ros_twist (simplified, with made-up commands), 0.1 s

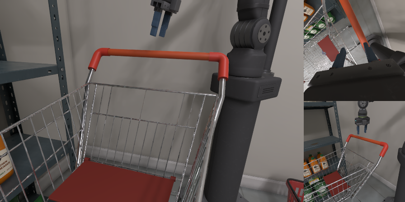R 406 -100 1005, 11 -25 -96, -87 -50 3, 56. Camera 749 436 955, -50 -81 -31, -86 51 3

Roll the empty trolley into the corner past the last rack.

twist: {linear: {x: -0.045, y: -0.049, z: -0.058}, angular: {x: -0.24, y: 0.25, z: 0.59}}
gripper: {position: 0.056}
